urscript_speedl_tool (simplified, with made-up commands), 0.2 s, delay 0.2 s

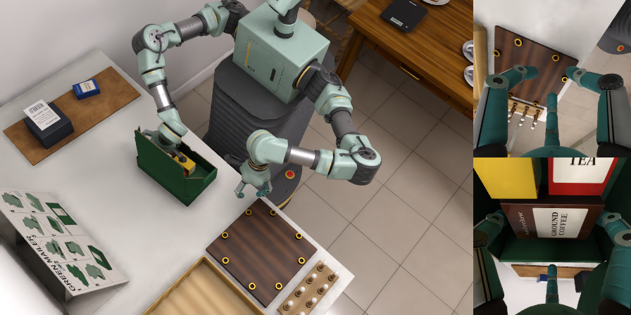R -123 1440 835, -26 94 21, -91 -16 -39, 124, tips 0 -70 147, 61 35 147, -60 35 147. L 190 1300 629, -3 100 -8, -15 7 99, 47, tips 0 31 146, 27 -16 147, -27 -16 147. Base. Camera 1489, 10 86 49, 99 -11 0

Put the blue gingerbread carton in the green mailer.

right: speedl(in_tool([-0.050, 0.020, -0.133, 0.00, 0.00, 0.00]), a=5)
right: rq_move(42)
right: set_thumb([0.000, 0.023, 0.000])
right: set_index([-0.020, -0.014, 0.000])
right: set_middle([0.012, -0.004, -0.005])
left: speedl(in_tool([0.000, 0.000, 0.000, 0.00, 0.00, 0.00]), a=5)
left: rq_move(171)
left: set_thumb([0.000, 0.000, 0.000])
left: set_index([0.000, 0.000, 0.000])
left: set_middle([0.000, 0.000, 0.000])
set_base([0.000, 0.000, 0.00])
